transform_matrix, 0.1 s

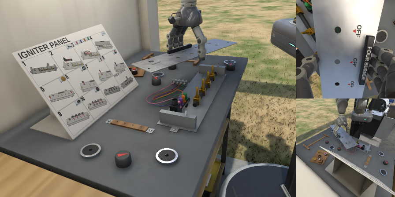R 441 -176 141, 2 -2 -100, 63 -77 3, 123, tips 0 -76 177, 30 70 178, 0 70 179, -30 70 179. Base. Camera 538 795 428, 8 -89 -46, -100 -5 -8
matrix: 0.775 0.632 0.017 0.441 0.632 -0.775 -0.019 -0.176 0.001 0.026 -1.000 0.141; gripper: 0.123; thumb: 0.000 -0.076 0.177; index: 0.030 0.070 0.178; middle: 0.000 0.070 0.179; ring: -0.030 0.070 0.179
base: 0.000 0.000 0.000

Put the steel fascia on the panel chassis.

matrix: 0.660 0.751 0.020 0.432 0.751 -0.660 -0.016 -0.129 0.001 0.026 -1.000 0.143; gripper: 0.108; thumb: 0.000 -0.038 0.177; index: 0.030 0.049 0.179; middle: 0.000 0.051 0.180; ring: -0.030 0.049 0.180
